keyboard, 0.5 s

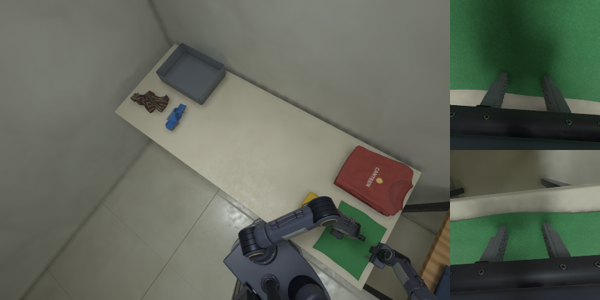R 612 1322 -177, 1 100 0, -60 0 -80, 50. L 445 1323 -50, 0 100 -1, -60 -1 -80, 50. Base. Camera 1341, -12 94 31, 99 13 0

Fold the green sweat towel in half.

R> f3 L> f7
